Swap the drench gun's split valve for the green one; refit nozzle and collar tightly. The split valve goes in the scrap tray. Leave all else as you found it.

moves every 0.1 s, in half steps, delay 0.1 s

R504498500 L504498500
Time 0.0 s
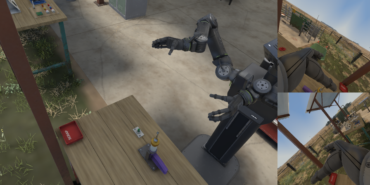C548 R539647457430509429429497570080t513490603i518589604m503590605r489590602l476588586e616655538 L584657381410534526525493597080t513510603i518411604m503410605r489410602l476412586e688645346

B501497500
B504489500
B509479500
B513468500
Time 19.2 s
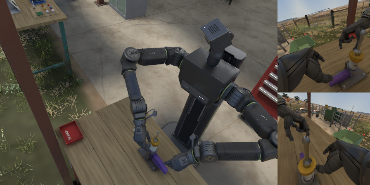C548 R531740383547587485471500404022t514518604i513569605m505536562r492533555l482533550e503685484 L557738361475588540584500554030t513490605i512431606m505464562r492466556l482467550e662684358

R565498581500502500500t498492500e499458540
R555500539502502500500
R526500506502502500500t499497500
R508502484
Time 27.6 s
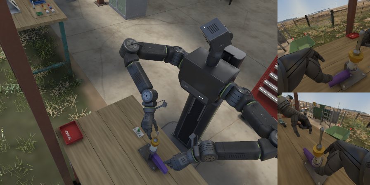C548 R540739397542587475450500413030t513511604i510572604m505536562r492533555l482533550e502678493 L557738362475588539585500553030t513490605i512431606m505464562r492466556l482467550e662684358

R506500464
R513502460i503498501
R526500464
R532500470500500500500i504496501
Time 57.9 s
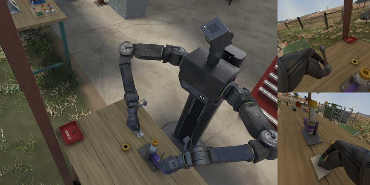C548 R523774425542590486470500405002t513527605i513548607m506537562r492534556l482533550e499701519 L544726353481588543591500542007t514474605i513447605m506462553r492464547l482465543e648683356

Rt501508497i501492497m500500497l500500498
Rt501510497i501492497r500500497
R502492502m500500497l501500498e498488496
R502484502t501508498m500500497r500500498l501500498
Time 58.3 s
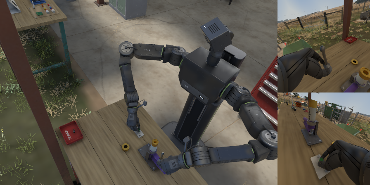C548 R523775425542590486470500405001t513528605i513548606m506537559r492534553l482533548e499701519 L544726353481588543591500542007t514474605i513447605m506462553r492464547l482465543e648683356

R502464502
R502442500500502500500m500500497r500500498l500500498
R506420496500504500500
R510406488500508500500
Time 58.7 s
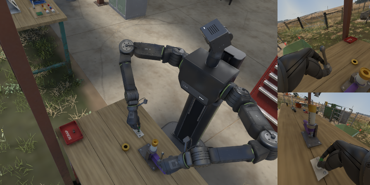C548 R523767425542590486469500405002t513528605i513547606m506537556r492534551l483533545e499696520 L544726353481588543591500542007t514474605i513447605m506462553r492464547l482465543e648684356

R518400472500518500500r500501498l500501499
R525400454500532500500
R533402440500542500500 Lt499488497
R537402432500548500500
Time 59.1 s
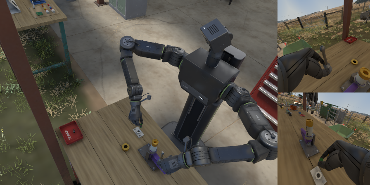C548 R525754421541590483460500408002t513528605i513547606m506537555r492535549l482534545e499693520 L544726353481588543591500542007t514474605i513447605m506462553r492464547l482465543e648684356

R539400427498550500500e499464422
R539400425498552500500
R541404425498552498500
R541410423498552500500
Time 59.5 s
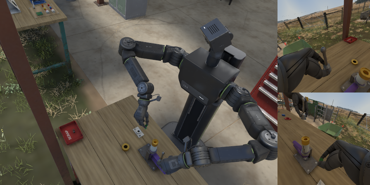C548 R530740409535590473438500422002t513528605i513547606m506537555r492535549l482534544e498688510 L544726353481588543591500542007t512474605i513447605m506462553r492464547l482465543e648683356

R543426421498546500500 Lt502488496
R545444417498538500500
R545466415498532500500
R543484419498526500500
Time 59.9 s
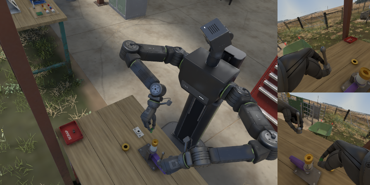C548 R536729396527590465421500439002t513528605i513547606m506537555r492535549l482534544e501681492 L544726353481588543591500542007t512474604i513447605m506462553r492464547l482465543e648683356

R533500442
R520512468e521500452
R510512488 L500498504
hold
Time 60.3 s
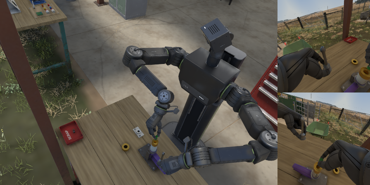C548 R540729387524590463416500446002t513528605i513547606m506537555r492535549l482534544e506680479 L544726353481588543591500542007t512474604i513447605m506462553r492464547l482465543e648683356

hold
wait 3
R500500504
R498500506
hold
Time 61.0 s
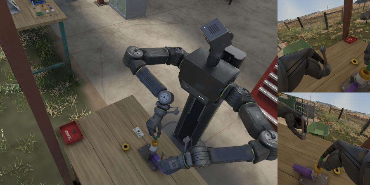C548 R541729386524589462416500446002t513528605i513547606m506537555r492535549l482534544e507680478 L544726353481588543591500542007t512474604i513447605m506462553r492464547l482465543e648683356

hold
hold
hold
R502504502
R502512502
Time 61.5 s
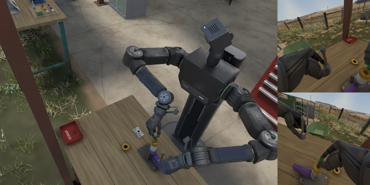C548 R540729387524589462416500446002t513528605i513547606m506537555r492535549l482534544e507680478 L544726353481588543591500542007t512474604i513447605m506462553r492464547l482465543e648683356

R502518502502502500500
R502522502
R500524502
R500524502500500500500 Lt503489497
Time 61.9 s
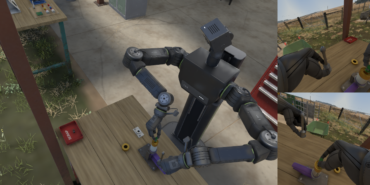C548 R541732387524590463415500447002t513528605i513547606m506537555r492535549l482534544e507681477 L544726353481588543591500542007t512474604i513447605m506462553r492464547l482465543e648683356

R500524502
R500522502
hold
R502508504
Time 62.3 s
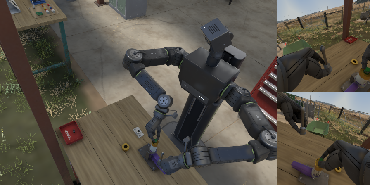C548 R540736386524590463415500447002t513528605i513547606m506537555r492535549l482534544e507683476 L544726353481588543591500542007t514475605i513448605m506462553r492464547l482465543e648683356

Lt500488496
hold
hold
R500500502
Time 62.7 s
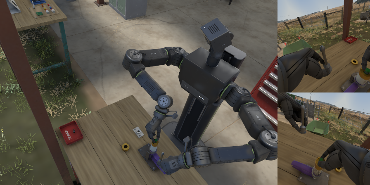C548 R541737387524590463415500447002t513528605i513547606m506537555r492535549l482534544e507684476 L544726353481588543591500542007t514474604i513447605m506462553r492464547l482465543e648683356

hold
hold
Rt501504499i501496499
R500500502500502500500t499500500i500501500
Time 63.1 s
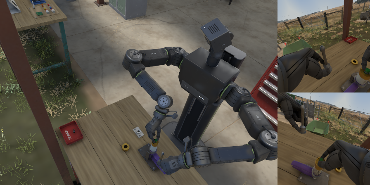C548 R541737386524590463415500447002t513528605i513547606m506537555r492535549l482534544e507684476 L544726353481588543591500542007t513474604i513447605m506462553r492464547l482465543e648683356

Rt500499500
Rt500498500i500501500
R500496502t500498500i500502500
R500488504500498500500t500497500i499503500
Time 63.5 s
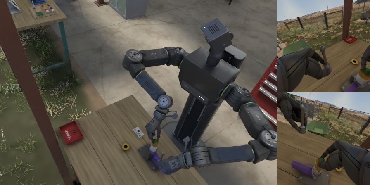C548 R541737386524590463415501447005t513525605i513549606m506537555r492535549l482534544e507684476 L544726353481588543591500542007t513474604i513447605m506462553r492464547l482465543e648683356

R500472504t500493500i499509500m500500502r500500502l500500501
R498460504t499488500i499514500m500500504
R480464510498496500500t500484500i500517500l500499504
R454476521498494500500t500484500i500517500m499500504r500500502
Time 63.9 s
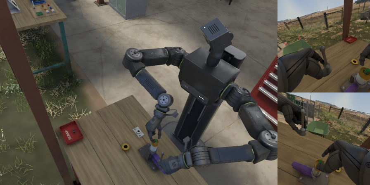C548 R540732387524590463416500446023t513514605i512563606m506537559r492535551l482533546e506681478 L544726353481588543591500542007t513474604i513447605m506462553r492464547l482465543e648683356

R422490533496490498500t500490499m499500503
R399506541496488498500m500500503 L500498506t500489497
R393534543496486496500r499500502l500500501 L500498514
R399564541496488498500l500500501 L502498526500498500500
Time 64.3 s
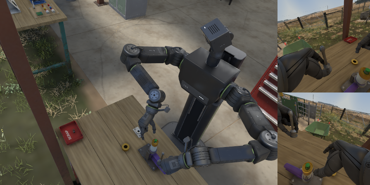C548 R529732391527589463418500442038t513504604i513574606m505537562r492535552l482533548e503682486 L544726353481588543591500542007t513474604i513448605m506462553r492464547l482465543e648683356

R408588539498488498500l500500501 L505498540500496500500
R416602537498490498500r500500501e485558552 L505498552500494500500
R418608535498490498500r500500501e489556546 L505498560500494502500
R420610535498492498500e491554540 L507498566500494502500
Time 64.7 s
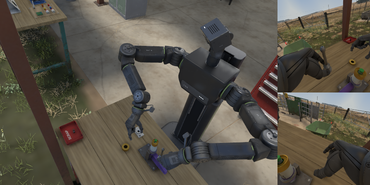C548 R515745397530588464422501437039t513504604i513574606m506537562r491534554l482533550e499690498 L545726359480588542590500544007t513475604i513448605m506462553r492464547l482465543e649682357

R422612535496492500500e496550532 L507498568500494500500
R428610531496492500500r500499501e498550522 L507498566500494500500
R446602525498494500500 L505498558500494500500
R468590516 L505500548
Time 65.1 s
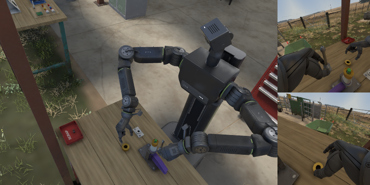C548 R504762401533587464425500433039t513504604i513574606m506537562r491534555l482533550e498698504 L545726368478588541588500547007t513475604i513448605m506462553r492464547l482465543e651679357

R486560510 L504500532
R496534504
hold
L502498504
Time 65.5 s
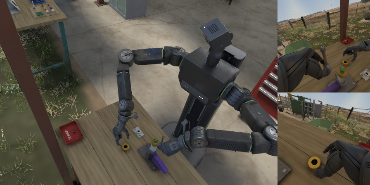C548 R501771403533587464426501433039t513504604i513574606m506537562r491533556l482533550e498704504 L546726373477588541588500548007t513475604i513448605m506462553r492464547l482465543e651677358

hold
R502498502
R504502500 L500498504500498500500
R510514494 L496500518500496500500
R516530486 L490500534500494500500e478482504
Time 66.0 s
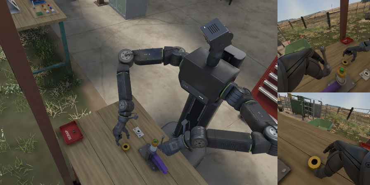C548 R501772403533587464426500433039t513504604i513574606m506537562r491533556l482533550e498704504 L546726373477588541588500548007t513475604i513448605m506462553r492464547l482465543e651677358

R518540482 L483502550500492500500e466474506
R518542482 L479504562500492500500
R516536486 L479508558500492500500
R512526490 L485514550500494500500
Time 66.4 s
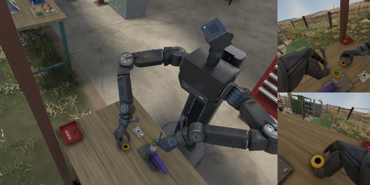C548 R503777400533587464426501433039t513504604i513574606m506537562r491533556l482533550e499708501 L544727379476588540586500551007t513475604i513448605m506462553r492464547l482465543e647674359

L490520532
L496528518
L500530508
L502532504
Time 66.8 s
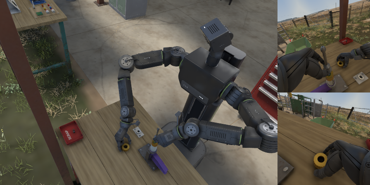C548 R504780399533587464426500433039t513504604i513574606m506537562r491533556l482533550e500711499 L542730385475588540584500554007t513475604i513448605m506462553r492464547l482465543e643673359

L502530502
L502526500
L502522500
L502516502
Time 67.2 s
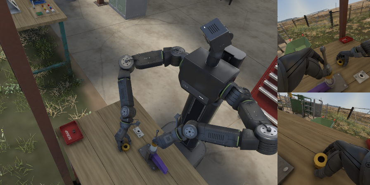C548 R504780399533587464426500433039t513504604i513574606m506537562r491533556l482533550e500711499 L541735385475588540584500554007t513475604i513448605m506462553r492464547l482465543e642677358

L502510502
hold
hold
hold
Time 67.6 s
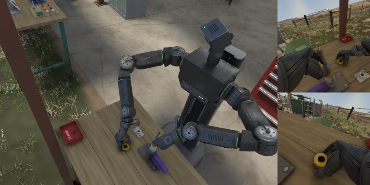C548 R504780399533587464426500433039t513504604i513574606m506537562r491533556l482533550e500711499 L542736385475588540584500554007t513475604i513448605m506462553r492464547l482465543e642677358

hold
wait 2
L500502502
L502502500
hold
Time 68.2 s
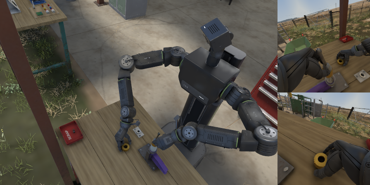C548 R504780399533587464426500433039t513504604i513574606m506537562r491533556l482533550e500711499 L542736385475588540584500554007t513475604i513448605m506462553r492464547l482465543e642677358

hold
L502500500
hold
hold
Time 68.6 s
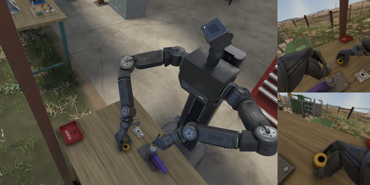C548 R504780399533587464426500433039t513504604i513574606m506537562r491533556l482533550e500711499 L542737385475588540584500554007t513475604i513448605m506462553r492464547l482465543e642678358

hold
R502500502498498500500t500506500i500498499 Lt501494498i501506498
Lt499500500i500501500
Ri500496500 L502502502500502500500t500501500i500499500
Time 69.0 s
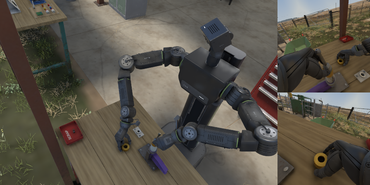C548 R504780399533587464426500433035t513507604i513573605m506537562r491533556l482533550e500711499 L542737385475588540584500554008t513475604i513448605m506462553r492464547l482465543e642678358

R502498500500500502500t500505500i500494500 Lt500501500i500498500
Rt500505500 L502500502t500502500i500498500
Ri500495500 Lt500503500i500497500
Rt500504500i500495500 Lt500508500i500492500m500501503r500502502l500501503
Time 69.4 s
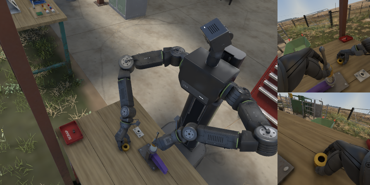C548 R504780399533587464426500432026t513513604i513566605m506537562r491533556l482533550e500712499 L542737385475588540585500553012t513478605i513445605m506462553r492464547l482465543e642678358

Rt500499500i500495500 Li500492500m500501506r500501503
Rt500503500 Lm500501506r500502506l500501505
Rt501511499i501490499m500500498r500500498l501500499 Lm500500505r500500504
Rt501519497i502485497m500500497l501500498 Lm500500504r500500502
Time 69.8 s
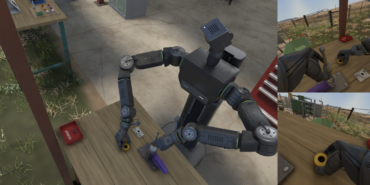C548 R504780399533587464426500432025t513513604i513564605m506537562r491533555l482533549e500712499 L542737385475588540585500553022t512485605i513437605m506464559r492466552l482466547e642678358

Rt501519497i502484497r500500497 Lr500500502l500500501
Rt501520496i502482496m500500497l501500498 Ll500500501
Ri502481496m500500497r500500498l501500498
Rr500500498 Lr500500501
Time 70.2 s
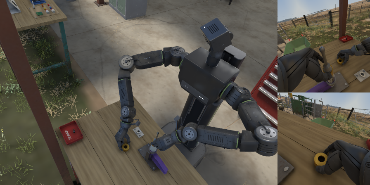C548 R504780399533587464426500432023t513515604i513564605m506537558r492533552l483533547e500712499 L542737385475588540585500553022t512485605i513437605m506464562r492466554l481466549e642678358

Rm500500497r500500498l500500498 Lr500500501
Ll501500501
Rm500500498r500500498l500500498 Ll501501501
Rt502519496m500500498r500501498l500501498
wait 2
R502482500m500501499r500501499l500501499 L508498494t500505500i500495500
R502466500 L514496484
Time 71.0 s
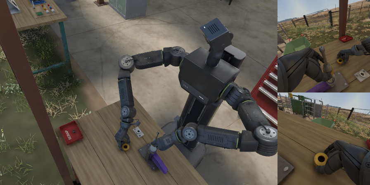C548 R504780399533587464426500432023t513515604i513564605m506537554r492534549l482534543e500712499 L542737385475588540585500553022t512485605i513437605m506464562r492466555l482467550e642678358

R504440500 L522494474
R508420500500498500500 L528492464i500498500e532494502
R520394496500486500500r500501499l500501500 L535494452e542498501
R532376492500474500500 L543496439
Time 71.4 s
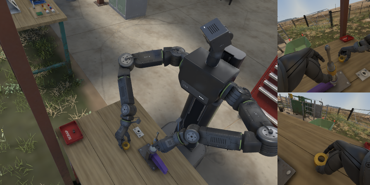C548 R504774398533587464426500432023t513515604i513564605m506538553r492535548l482534543e499707500 L544736381475588540585500553029t512490605i513432605m506464562r492466555l482467550e646678357

R542362487500464500500 L553502425498498500500e564528499
R550358485500460500500e506386490 L559506415
R552356483500458500500 L557510419
R554354481500458500500 L549510431
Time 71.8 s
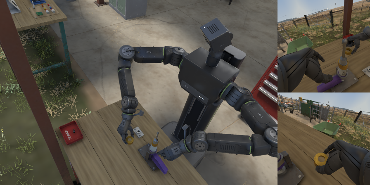C548 R510754397538587469437500422023t513514604i513564605m506538553r492536547l482535543e499693500 L551736371475588540585500553030t512490605i513431605m506464562r492466555l482467550e655680357

R554354481500458498500 L533508456
R554354483500456498500
R556354483500456498500 L508500494
R560360483498456498500
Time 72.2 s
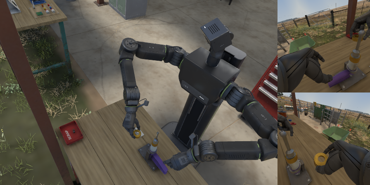C548 R517733394543588478455500411023t513514604i513564605m506538553r492536547l482535543e500681498 L557738362475588539584500554030t512490605i513431605m506464562r492466555l482467550e661683358

R572386479498460498500 L502498502
R584420475498464500500e517480450
R592454473500470500500
R592478473500476500500
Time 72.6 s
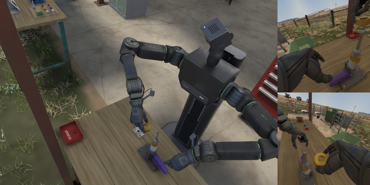C548 R527714390547587488476500403023t513514604i513564605m506538553r492536547l482535543e502677493 L557738361475589539584500554030t512490605i513431605m506464562r492466555l482467550e662683358

R574496479
R550506487500490500500
R526508494
hold
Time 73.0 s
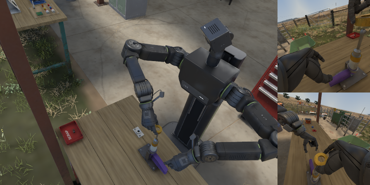C548 R540712386548588493486500401023t513515604i513564605m506538553r492536547l482535543e505676486 L557738361475588539584500554030t512490605i513431605m506464562r492466555l482467550e662683358

R504502502
hold
hold
hold
hold
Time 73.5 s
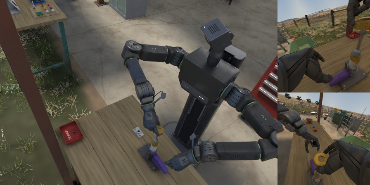C548 R541713386548588494487500401023t513515604i513564605m506538553r492536547l482535543e505676485 L557738361475588539584500554030t512490605i513431605m506464562r492466555l482467550e662683358

hold
R500498504 L500498504
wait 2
R500498504
hold
L500498502
hold
R500500502
R500510504
R500522504
R500534504500500498500
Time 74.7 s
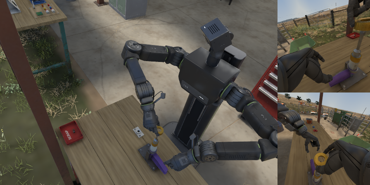C548 R541714386548588494487500401023t513515604i513564605m506538553r492536547l482535543e505676485 L557738361475588539584500554030t512490605i513431605m506464562r492466555l482467550e662683358

R500544504
R500558504
R500570504e496526494
R500576504e496530494
